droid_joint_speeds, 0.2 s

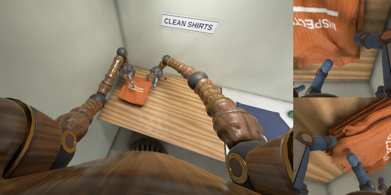R joints 8 64 -87 34 103 -68 -81, 810 19 890, -14 46 -88, -11 88 47, 37, tips 0 -29 179, 145 0 157, 0 28 179, -146 0 157. L joints 27 40 -43 78 27 -107 -41, 769 256 961, 1 0 -100, -53 85 0, 70, tips 0 45 179, 146 0 158, 0 -44 178, -146 0 157. Torso joints 507. Base. Head 5 60. Camera 106 7 1735, 49 4 -87, 9 -100 0

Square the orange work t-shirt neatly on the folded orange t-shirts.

[-0.04, -0.01, 0.02, 0.03, -0.03, 0.02, 0.06, 0.81, 0.000, 0.000, 0.000, 0.000, 0.000, 0.000, 0.000, 0.000, 0.000, 0.000, 0.000, 0.000, 0.00, 0.00, 0.00, 0.00, 0.00, 0.00, 0.00, 0.64, 0.000, 0.000, 0.000, 0.000, 0.000, 0.000, 0.000, 0.000, 0.000, 0.000, 0.000, 0.000, 0.000, 0.000, 0.000, 0.00, 0.00, 0.00]
